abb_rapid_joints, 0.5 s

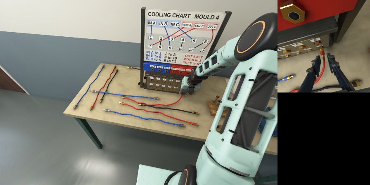R joints 19 39 13 105 -21 14 11, 628 -70 81, 41 -1 -91, -2 -100 0, 25. Torso joints 409. Base. Head 10 47. Camera -2 149 695, 67 12 -73, 18 -98 0
MoveAbsJ [18.5,39.0,13.4,104.8,-21.0,13.5,10.5], vmax, fine, tool0;
g_MoveTo 25.1;
Set_torso [408.7];
Set_base [0.0,0.0,0.0];
Set_head [10.2,46.9];

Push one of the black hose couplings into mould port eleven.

MoveAbsJ [3.1,32.6,-3.6,111.8,-16.6,12.3,29.3], vmax, fine, tool0;
g_MoveTo 30.1;
Set_base [-0.2,0.0,0.0];
